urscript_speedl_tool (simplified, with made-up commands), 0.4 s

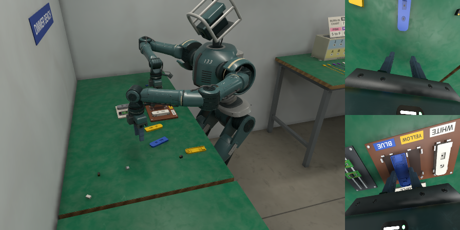R -110 693 1417, -1 100 -1, 26 -1 -97, 33. L -166 667 972, 0 100 0, 48 0 -88, 43. Base. Camera 1560, -1 50 87, 100 2 0

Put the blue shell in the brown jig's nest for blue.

right: speedl(in_tool([-0.010, -0.072, 0.045, 0.00, 0.00, 0.01]), a=5)
right: rq_move(197)
left: speedl(in_tool([0.000, 0.000, 0.000, 0.00, 0.00, 0.00]), a=5)
left: rq_move(155)
set_base([0.000, 0.000, 0.000])
